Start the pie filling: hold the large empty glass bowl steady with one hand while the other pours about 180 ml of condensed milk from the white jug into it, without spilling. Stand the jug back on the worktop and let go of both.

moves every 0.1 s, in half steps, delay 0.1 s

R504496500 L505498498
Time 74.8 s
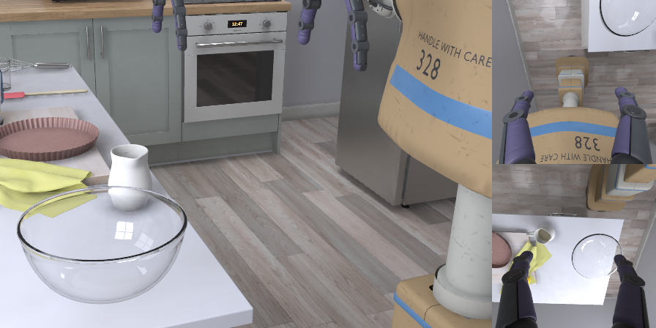C522 R468567554500600499539500408126t500426646i500574647e516493581 L528553475500600500462500592126t500575646i500426647e583480441

R504502500 L505504498
R503516497e504508491 L503516499e495522502
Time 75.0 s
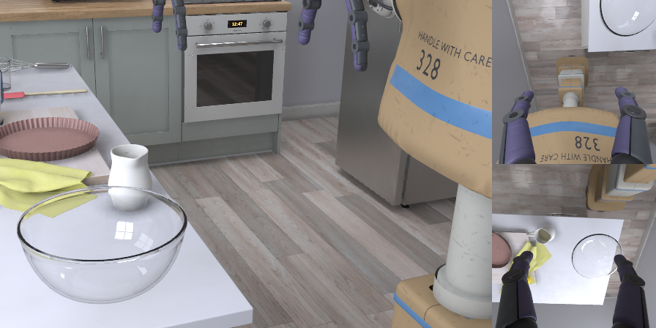C522 R468567554500600499539499408126t500426646i500574647e516494581 L528553475500600500462500592126t500575646i500426647e583480441

R503534497e510518487 L503532499e495538502
R504544500e509528491 L505546498e495546502
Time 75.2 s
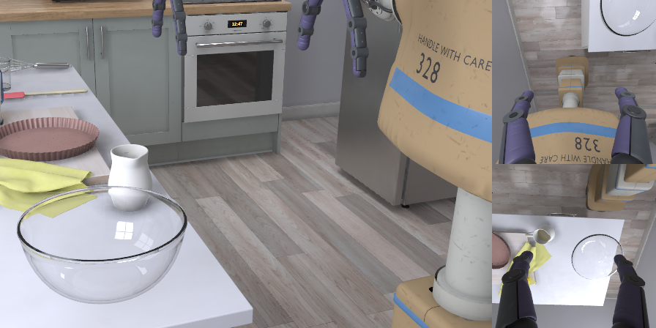C522 R468571554500600500539499408126t500426646i500574647e517495580 L528557475500600500462500592126t500575646i500426647e583483441

R504546500e505534493 L505548498e493546501
R503540499e503536493 L503540499e495544502
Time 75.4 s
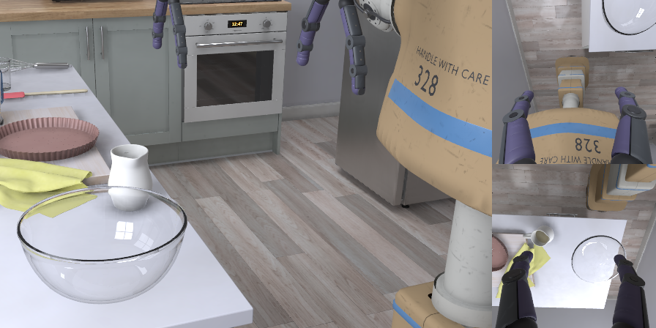C522 R468577554500600500539499408126t500426646i500574647e518499579 L528563475500600500462500592126t500575646i500426647e582488440

R503536497e501538494 L503538499e497544503
R505526498e501536494 L504528500e498542504
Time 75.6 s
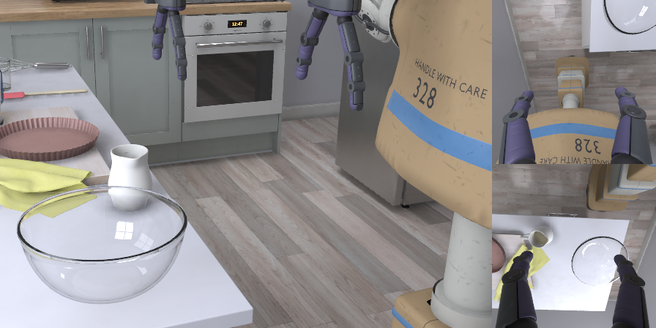C522 R468581554500600500539499408126t500426646i500574647e518503579 L527568475500600500462500592126t500575646i500426647e582493440

Re501524494 L505512498e500528504
hold
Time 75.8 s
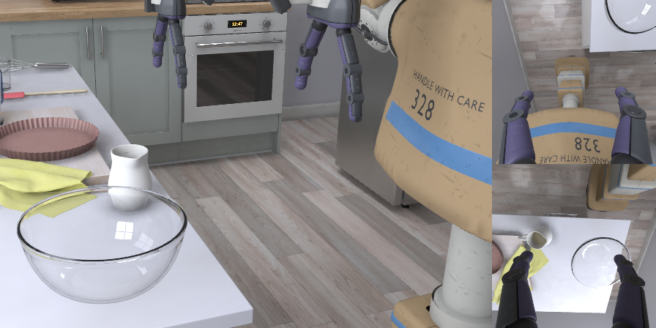C522 R468583554500600499539499408126t500426646i500574647e519506578 L528569475500600500462500592126t500575646i500426647e583496441

hold
hold
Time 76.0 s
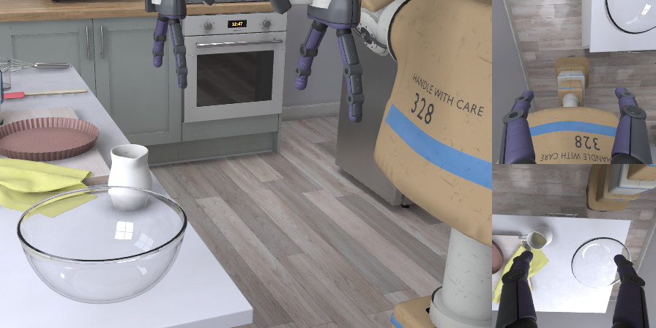C522 R468583554500600499539499408126t500426646i500574647e519506578 L528569475500600500462500592126t500575646i500426647e583496441

hold
R493506506493504506500 L493508501501498503500t500499500i500501500
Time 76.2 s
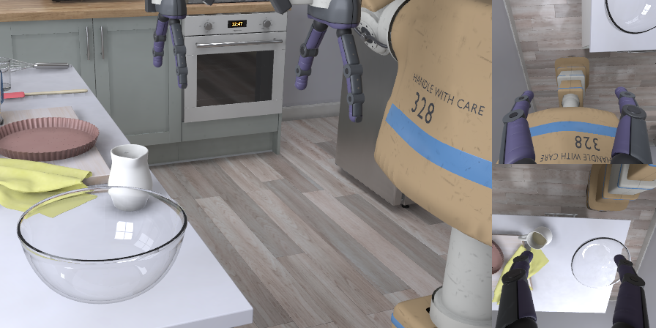C522 R468583554500600499539499408126t500426646i500574647e519506578 L528569475500600500462500592126t500575646i500426647e583496441

R484514512486510511500 L479518504504496506500t500495502i500508503
R475522517476518515500 L464530508507494510500t500496500i500505500
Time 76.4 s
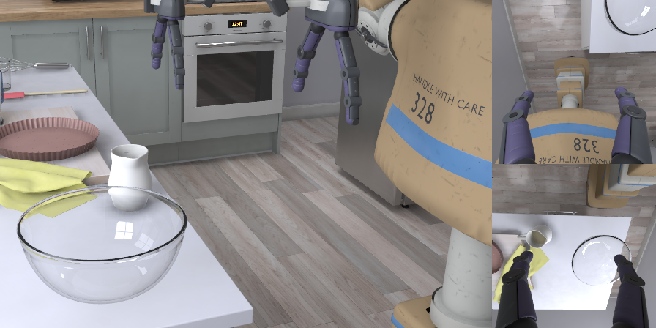C522 R466585555496600494535496407126t500426646i500574647e519508584 L525571476498600501460498592126t500573647i500428647e581497441

R467528516470526519500 L455540508510492513500t500490499i500509499
R461530513463532523500 L443550510514488517500t500496501i500507502
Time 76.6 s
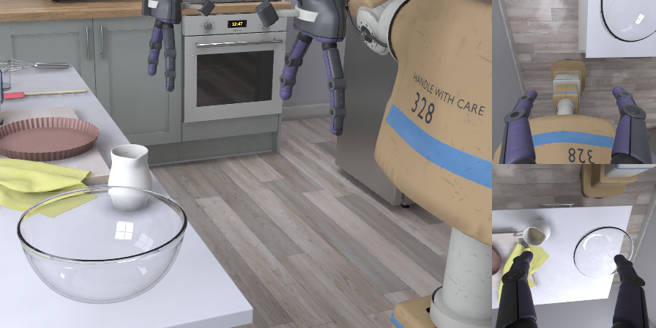C522 R461588557488598484527487405126t500426646i500574647e520514593 L520576477494600504458494590118t500568647i500434648e577499440

R459524508458534525500 L438556507517486521500t500499499i500501499
R459518504456536524500 L436560507521484522500t500493499i500502499
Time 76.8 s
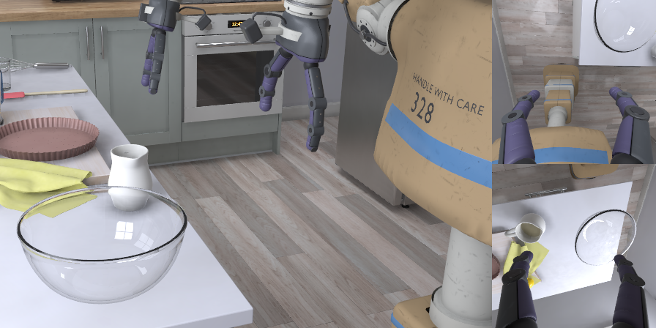C522 R456591558476593471516474405126t500426646i500574647e522522604 L512582479487599510454485587113t500566647i500436648e572503437

R465512500460534522500 L452546505518486519500t500494500i500499499
R481506498475522513500 L479520502t500491502i500515502
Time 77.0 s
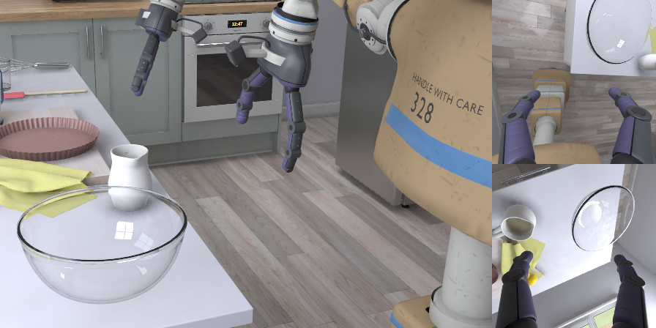C522 R451593558465585461506460409126t500426646i500574647e525532612 L505588480480597516450476583107t500561646i500437647e568506434

Lt500499500i500503500
L505496498501500503500t500500499i500501499
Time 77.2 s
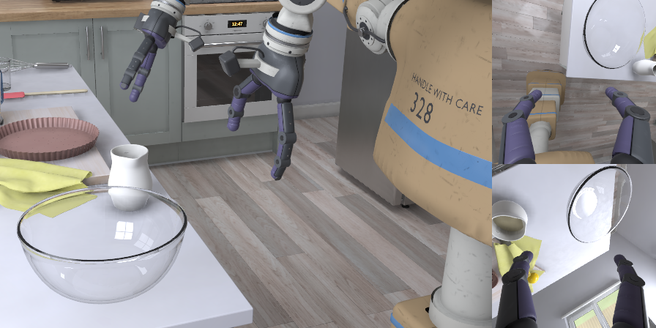C522 R450593558462583459504457410126t500426646i500574647e526535614 L505589480478596517450475583097t500558648i500444648e568506434

Lt500501498i500498498
Lt500495501i500511501
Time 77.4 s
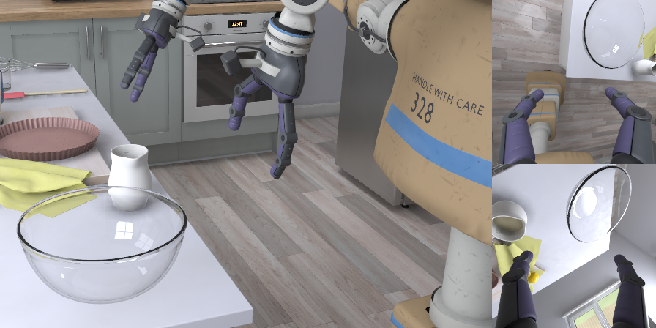C522 R450593558462583459504457410126t500426646i500574647e526535614 L505589480478596517450474583100t500559646i500442647e568506433

Lt500482501i500529500
Lt500501500i500498500
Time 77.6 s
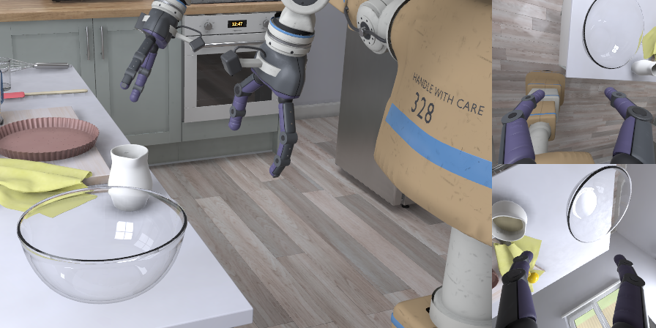C522 R450593558462583459504457410126t500426646i500574647e526535614 L505589480478596517450474583082t500552647i500453648e568506433

R505494498 L505498498
R507494499 L508496497i500484498
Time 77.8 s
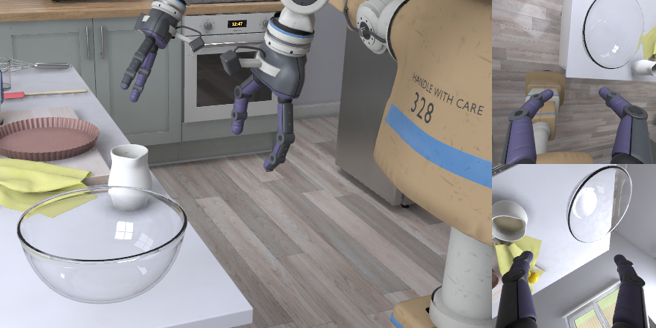C522 R450593558462583459504457410126t500426646i500574647e526535614 L505589480478596517450474583089t500555647i500449648e568506433

Lt500503499
hold
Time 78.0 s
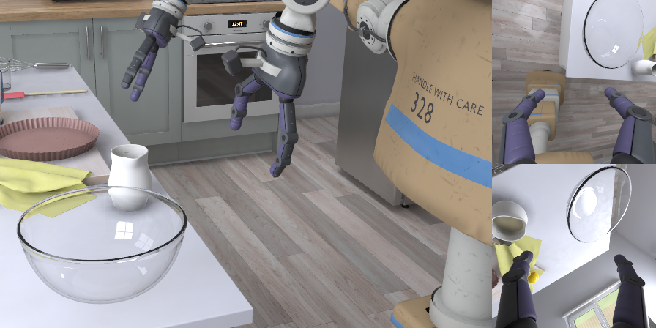C522 R451593558462583459504457410126t500426646i500574647e526535614 L505588480478596517450474583098t500558646i500443647e568505433

hold
R497496497494506504500 L498502495502498501500t500497500i500503500
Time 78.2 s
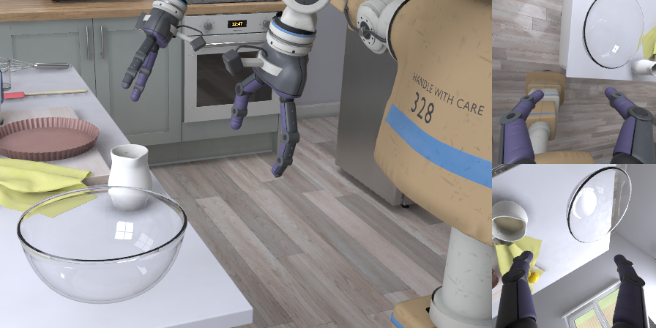C522 R451593558462583459504457410126t500426646i500574647e526535614 L505588480478596517450474583099t500558646i500443646e568506433

R492498494484512506500 L491508490505498502500t500491500i500507501
R486498492474520508500 L484514486508496506500t500496500i500505500
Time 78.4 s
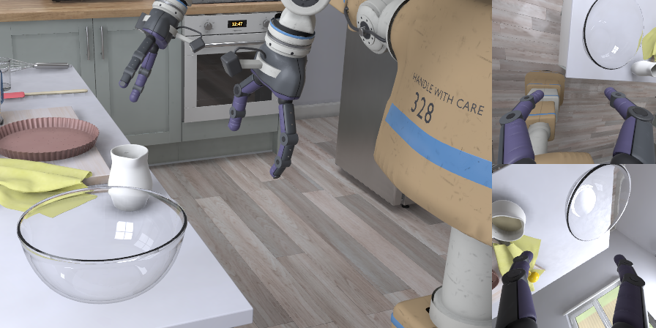C522 R449593557458580456501452412126t500426646i500574647e527538616 L504589479477595518450472582092t500554646i500445647e567506431

R480498491467526511500 L479520484510494507500t500494501i500509501
R475496493460532511500 L473526486515492511500t500500501i500503500
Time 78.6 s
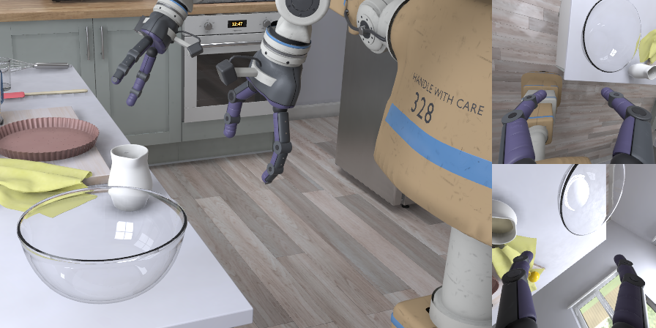C522 R447593556451572451495441419126t500426646i500574647e528546619 L501592477474594521449468580086t500552646i500449647e566508429

R473490497456536511500 L469532491520490515500t500499500i500504500
R476488500454538510500 L466536494523486517500t500499499
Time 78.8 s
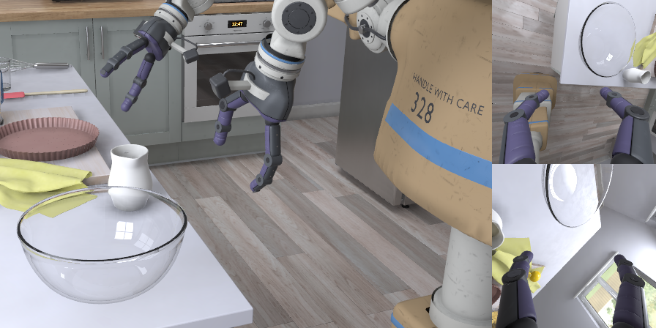C522 R443592556441561447487429431126t500426646i500574647e530557621 L497596477468591527448459575083t500551647i500452647e563511424

R479488504454538510500 L468536499523486517500t500497499i500503499
R483488510453538508500e526598496 L470536504525488518500t500496500i500503500
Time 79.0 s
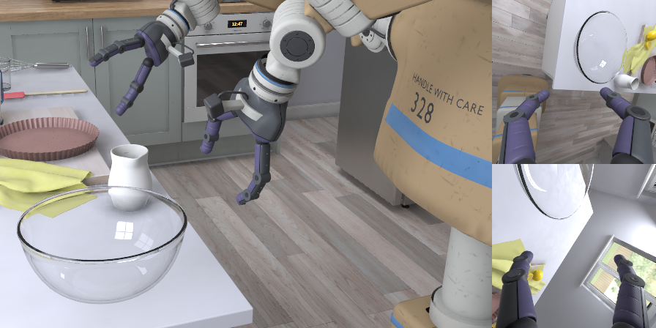C522 R440591557432550447481417447126t500426646i500574647e532570621 L493600477461586533446450568079t500549646i500453647e560515420

R485488515452540505500e528588491 L470536509525488518500t500496500i500504500
R488490521453540503500 L469536510525486518500t500497500
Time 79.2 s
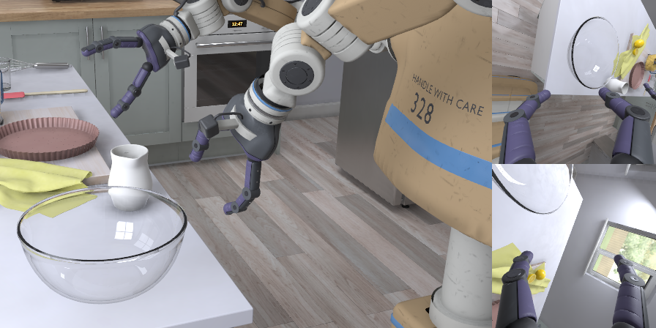C522 R437590558423539449475409467126t500426646i500574647e536580620 L489604478455580539447441560075t500547646i500455647e557520416

R491492525453538501500 L471536511523486517500t500498500i500505500
R494498528452538499500 L474540515521488516500t500497500
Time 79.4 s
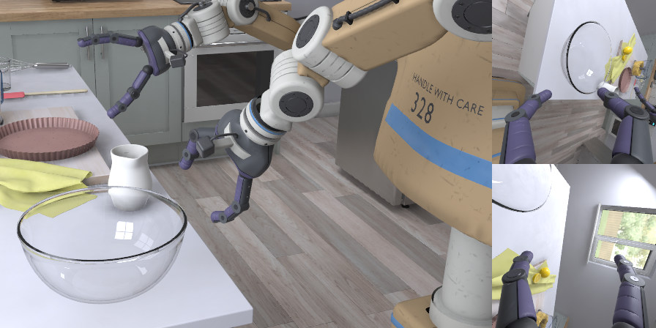C522 R436589562416531455472405487126t500426646i500574647e539588618 L485608479448574543448432552071t500545646i500457647e554526414

R498500530454538499500 L475538517521490516500t500497500i500504500e473572482
R502504534453538497500 L476540515518490513500t500495500e473580486
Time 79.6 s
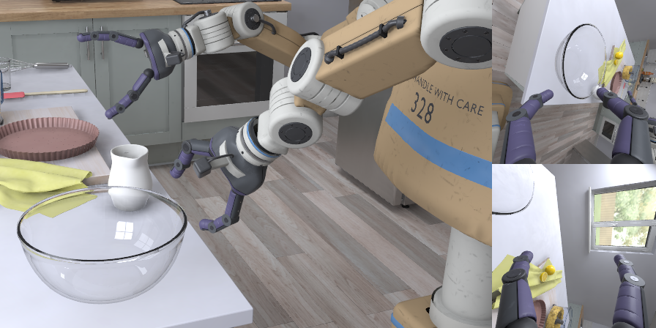C522 R435589565410524463471405509126t500426646i500574647e542596615 L482613482442567546450426544067t500543646i500460647e551533412

R505510533451538496500 L478538514515492511500t500497500i500505500
R509516535452538494500 L480534515509494509500t500490499i500516498
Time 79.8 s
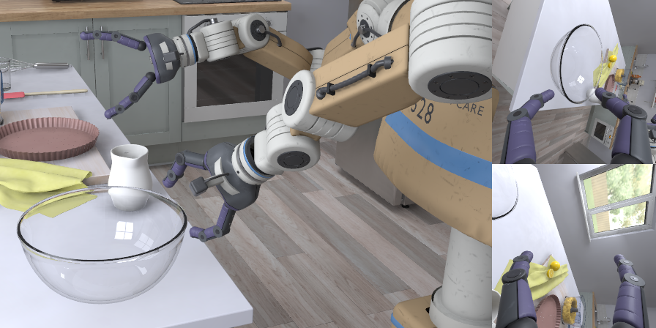C522 R435591569406520472472409530126t500426646i500574647e545603612 L479617483438562548451422538063t500541646i500461647e549541411

R515520535453536492500 L485530515505498504500t500497500i500505500e488552508
R520528535453536492500 L490524513t500501500i500496500e490544507
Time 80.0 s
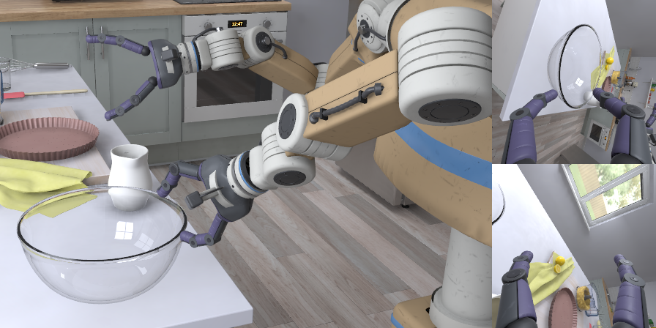C522 R436593574403518481475417550126t500426646i500574647e549609608 L477621485437560549452420537049t500536646i500470646e548546412

R522532529452536490500 L495514507e494526508
R525538527453534488500 L499506502
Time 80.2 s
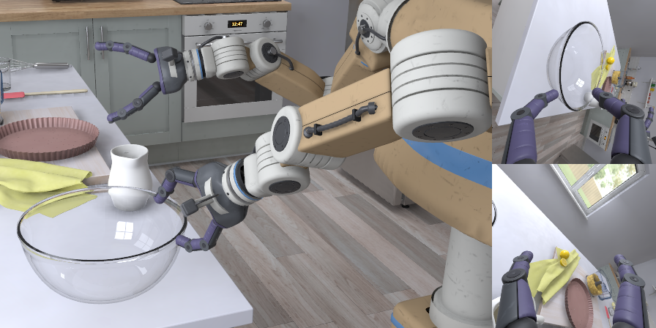C522 R438597578402520491479429567126t500426646i500574647e552614603 L475623486437560549452420536058t500538646i500464646e547549413

R531544525453534488500
R535548520454534486500
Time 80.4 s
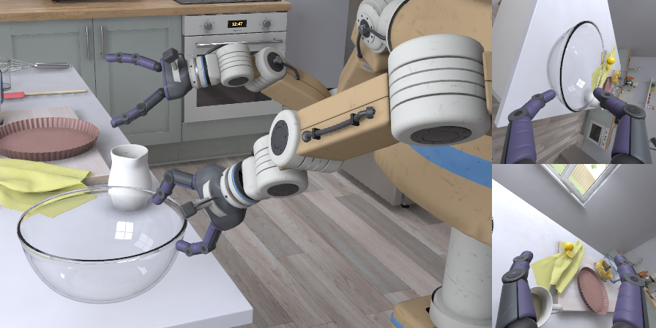C522 R441603581403523499486443581126t500426646i500574647e556619597 L475623486437560549452420536060t500539646i500462646e547549413

R539554515452534485500
R542558508453534483500
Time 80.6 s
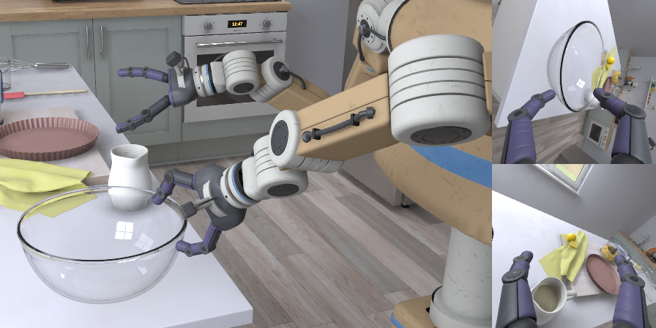C522 R445609583405530507494460591126t500426646i500574647e559623592 L475623486437560549452420536060t500539646i500462646e547549413

R546558501453532482500e525524454
R544554495457528483500e521518461
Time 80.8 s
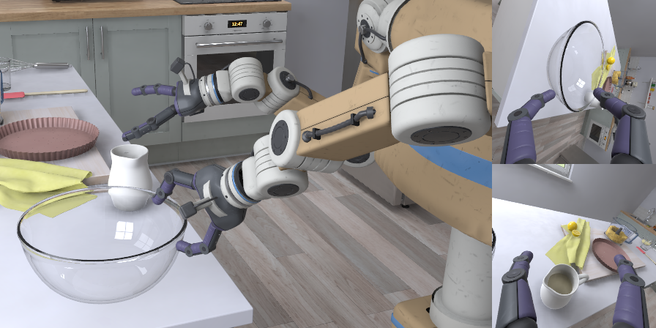C522 R450616583408538512503477597126t500426646i500574647e562625586 L475623486437560549452420536060t500539646i500462646e547549413

R543548493461526485500e519516462
R535536491473520488500e511512470
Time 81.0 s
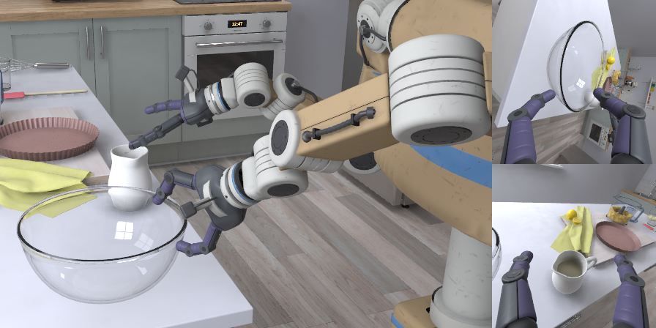C522 R454622582412545515512492599126t500426646i500574647e565627582 L475623486437560549452420536060t500539646i500462646e547549413

R526524492483514490500e506508481
R515512496490506493500e500502491
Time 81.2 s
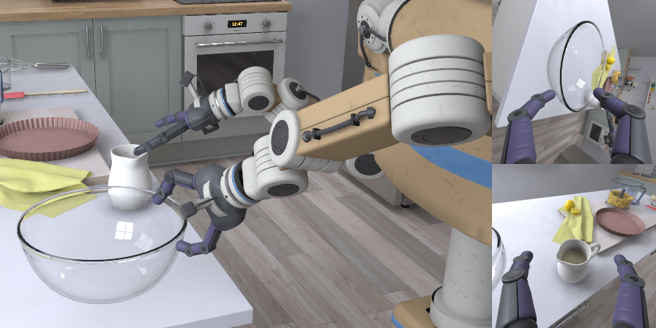C522 R457626582414549516518499598126t500426646i500574647e566628580 L475623486437560549452420536060t500539646i500462646e547549413

R505500498496502498500e496500498
R502496501e496500500
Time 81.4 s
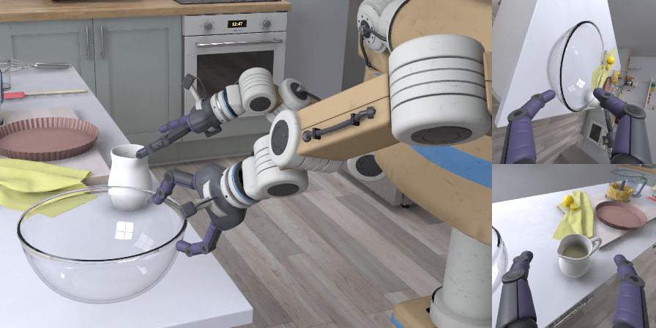C522 R458626581415550516519500598126t500426646i500574647e567628579 L475623486437560549452420536060t500539646i500462646e547549413

hold
R503496499
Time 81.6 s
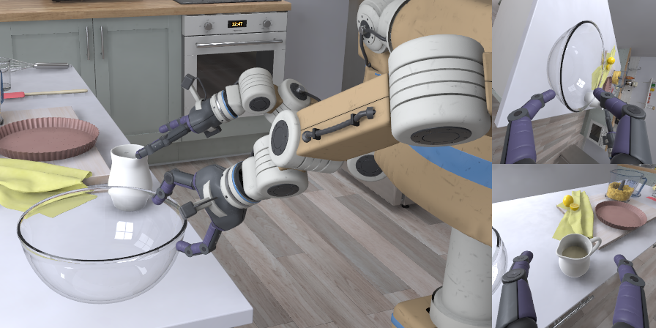C522 R458626582415550516519500598126t500426646i500574647e566628579 L475623486437560549452420536060t500539646i500462646e547549413

hold
hold
